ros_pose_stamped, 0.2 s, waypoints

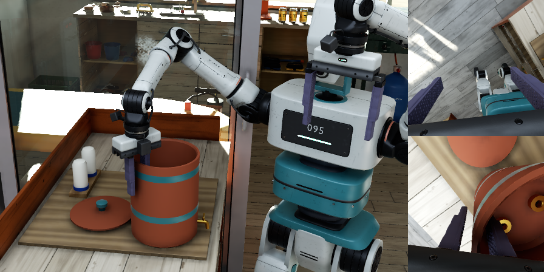R 455 -383 190, 0 0 -100, -96 28 0, 34. L 416 146 501, 0 0 -100, 0 -100 0, 128. Base. Camera 1486 490 945, -77 -49 -40, -55 84 3
right_pose: {position: {x: 0.4552, y: -0.3826, z: 0.1896}, orientation: {x: 0.600, y: -0.800, z: 0.001, w: 0.002}}
right_gripper: {position: 0.0338}
left_pose: {position: {x: 0.4156, y: 0.1455, z: 0.5011}, orientation: {x: 1.000, y: 0.001, z: 0.000, w: 0.001}}
left_gripper: {position: 0.1280}
base: {forward: 0.0000, left: 0.0000, turn_left: 0.000}

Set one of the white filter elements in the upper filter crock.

right_pose: {position: {x: 0.4552, y: -0.3826, z: 0.2096}, orientation: {x: 0.600, y: -0.800, z: 0.001, w: 0.002}}
left_pose: {position: {x: 0.4158, y: 0.1456, z: 0.5010}, orientation: {x: 1.000, y: 0.001, z: 0.000, w: 0.001}}
base: {forward: -0.0007, left: 0.0000, turn_left: 0.000}
